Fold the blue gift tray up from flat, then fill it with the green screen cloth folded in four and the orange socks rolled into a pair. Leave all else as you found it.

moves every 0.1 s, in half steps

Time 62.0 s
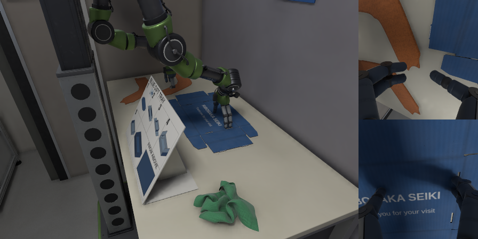C532 R546652496501600500531499405126t500427645i512571646m488572645e488550442 L481637566488593534527536411039t500529629i512473631m488472630e412551523

hold
hold
hold
L506502501496502499500
L514504503490504498500
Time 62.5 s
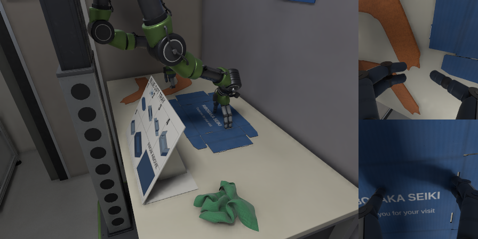C532 R546652496501600500531499405126t500427645i512571647m488572645e488550443 L481637566488593534527536410039t500529629i512473631m488472630e412551523

L529510508480508496500
L543516511473512494500
L552522513464514494500
L558524516460516494500
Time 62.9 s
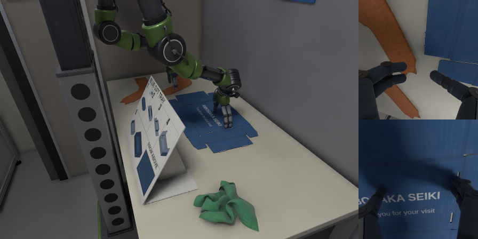C532 R546652496501600500531499405126t500427645i512571647m488572645e488550442 L487639567492597522523524405039t500529629i512473631m488472630e420553526

L562524517459516493500
L562524517459516491500
L564524518457516491500
L562526517457518491500
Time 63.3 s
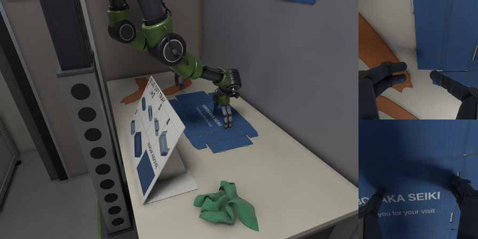C532 R546652496501600500531499405126t500427645i512571647m488572645e488550442 L495643569496600504516504401040t500529629i512473631m488472630e434554536

L563526520457518491500
L560526517459516491500
L550530513467512493500
L538536506475510495500
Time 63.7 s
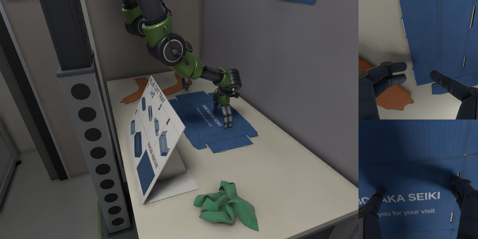C532 R546652496501600500531499405126t500427645i512571647m488572645e488551442 L505648571500598481506481402040t500529629i512473631m488472630e451551552

L520534500
L509526496
L501516494
hold
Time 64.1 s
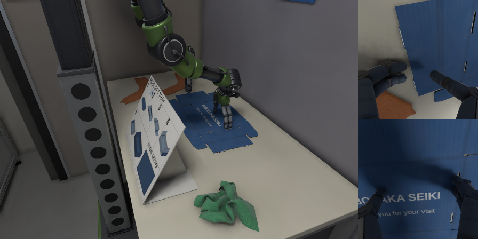C532 R546652496501600500531499405126t500427645i512571646m488572645e488551442 L509653571501596472502472404040t500529629i512473631m488472630e461546560

hold
hold
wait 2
L500500498
L500502498
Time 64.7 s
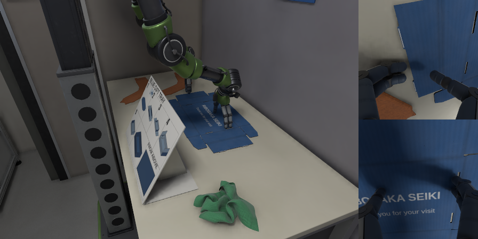C532 R546652496501600500531499405126t500427645i512571646m488572645e488551442 L509653571501596473502473404040t500529629i512473631m488472630e461546561

L500504498
L501504496
hold
L501502494
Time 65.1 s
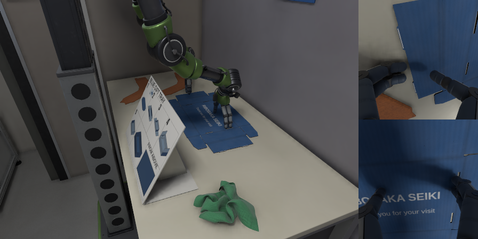C532 R546652496501600500531499405126t500427645i512571646m488572645e488551442 L509654571501596473502473404040t500529629i512473631m488472630e462545561

L501500494
L501500494
L499500494
L500500492i500499500
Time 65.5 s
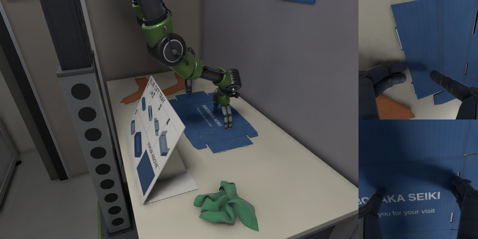C532 R546652496501600500531499405126t500427645i512571646m488572645e488551442 L509654570501596473502473404039t500529629i512473631m488472630e462545561

hold
L502500492
hold
hold
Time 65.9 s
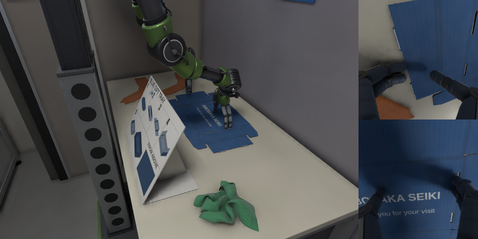C532 R546652496501600500531499405126t500427645i512571646m488572645e488551442 L510654570501596473502473404040t500529629i512472630m488472630e462545561

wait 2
L501500494
L502500490500500502500m500499501
L502500488i500500501
hold
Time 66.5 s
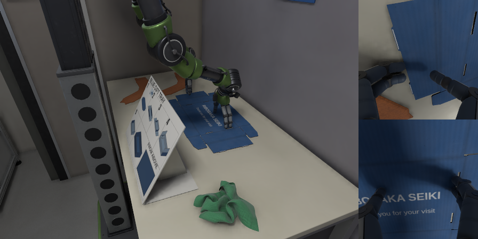C532 R546652496501600500531499405126t500427645i512571646m488572645e488551442 L510654569501596473503473404041t500529629i512470630m488472631e462546560

Li500502501
L499500494498502500500i500503501
L499500494i500504501
hold
L499500494499502494500i500505500
L498500491502500488500
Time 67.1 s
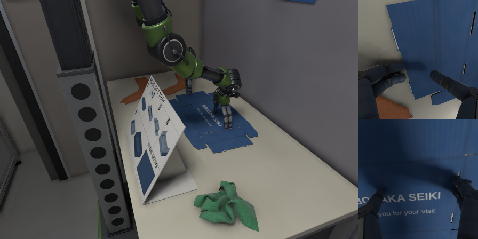C532 R546652496501600500530500405126t500427645i512572646m488573645e488551442 L510654569501596473503473404042t500529629i512469631m488471631e461546560

L498500491507500479500i500506500m500501500
L495498493508500471500
L495498493512502464500i500507499m500501499
L493496492513502456500i500508498
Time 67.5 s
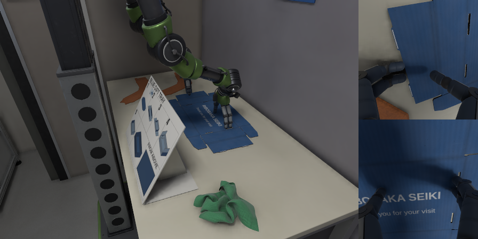C532 R546652496501600500530500405126t500428645i512572646m488573645e488551442 L510654569514596477500477403042t500529629i512469632m488472631e453550553

L494496491514502452500i500509498
L496496491515502450500i500510497
L496496491515502450500
L497496493517500450500i500511496
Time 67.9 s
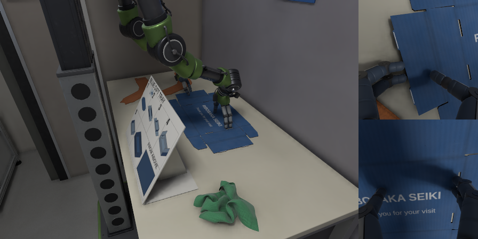C532 R546652496501600500531500405126t500428645i512572646m488573645e488551442 L510653568535592483495484401041t500529629i512469632m488473630e442553545

L497498493517500450500
L498498491517500450500i500511496
L498498491516502454500
L499498494512500462500
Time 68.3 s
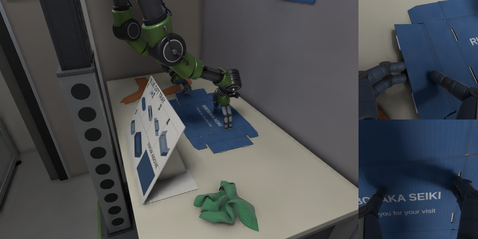C532 R546652496501600500531500405126t500428645i512572646m488573645e488550442 L510653568560579491492495400040t500529629i512471631m488473630e436554539

L502498492500490471500i500510496
L504496493484478480500
L506496491473470484500
L506494493468466487500i500509497
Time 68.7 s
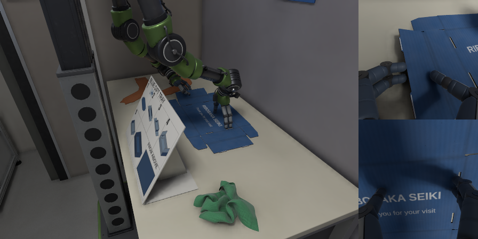C532 R546652496500600500531500405126t500428645i512572646m488573645e488551442 L511652568571570494500491400040t500529629i512473630m488473630e436554539

L506494493466464489500
L505494495466464489500
L505494495464464488500i500508498
L505494497464464488500i500507498
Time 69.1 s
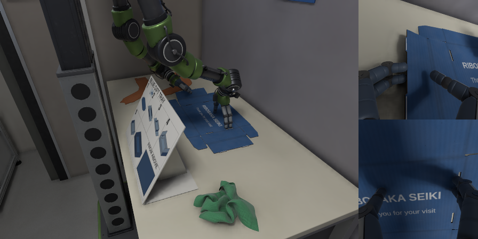C532 R546652496500600500531500405126t500428645i512572646m488573645e488551442 L512651568575566495515475404039t500529629i512474630m488473630e436554540

L505492497464464488500
L505494497466466489500i500505499
L503496497475474493500i500503499
Li500502500m500499501
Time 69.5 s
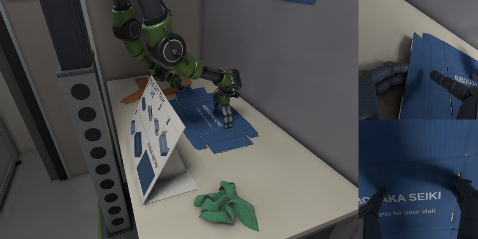C532 R546652496501600500531500405126t500428645i512572646m488573645e488550442 L513649568580560498531456416037t500529629i512477629m488473630e437554541

Li500501500
Li500500501
Li500499500m500498501
Li500498500
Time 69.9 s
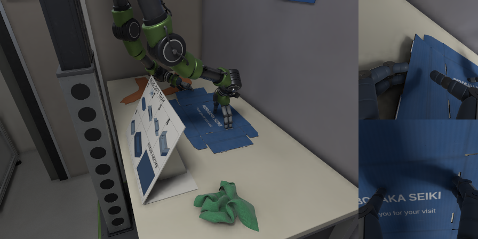C532 R546652496501600500531500405126t500428645i512572646m488573645e488550442 L513649569580560500533454418038t500529629i512476630m488473630e436554541

Li500498500
Li500498500m500498502
Li500498500
hold
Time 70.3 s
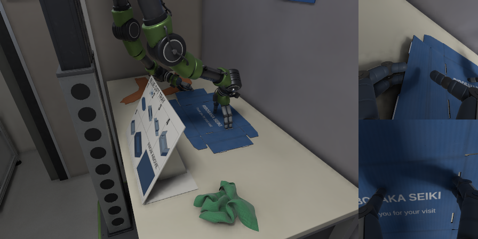C532 R546652496501600500531500405126t500428645i512572646m488573645e488550442 L513649569580560500534454418039t500529629i512473630m488472631e436554541

Lm500498501
R495510497 L499504494495498497500
R495506497 L499502494493496496500
R495496497 L499500494489494496500
R495486497 L500498492487490495500
